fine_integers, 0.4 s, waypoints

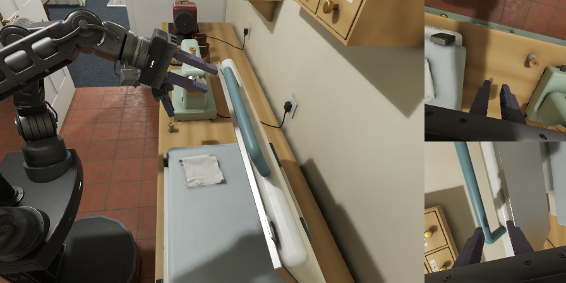R 642 -47 521, 91 0 -41, -41 1 -91, 42. L 542 240 204, 25 0 -97, 0 100 0, 20. Camera 572 -557 831, 13 70 -71, 99 -13 5
64242,-4693,52073,-15053,15206,-9739,4170,54181,23973,20372,68,28867,-36,1969

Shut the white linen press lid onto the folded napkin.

70383,-4586,51840,-14600,14832,-10334,4170,54220,23988,20329,173,28921,-87,1969
